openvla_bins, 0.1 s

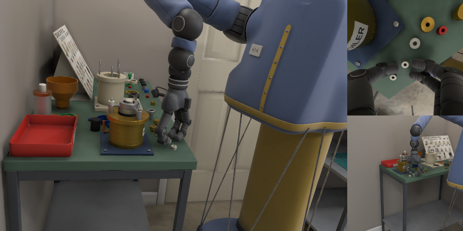R -10 80 958, -12 93 34, 52 -23 82, 25, tips 0 -25 159, 15 24 160, -15 20 160. Camera 400, 13 -94 -33

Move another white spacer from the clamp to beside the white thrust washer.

129 121 125 128 130 129 37 128 128 128 128 127 128 128 128 128
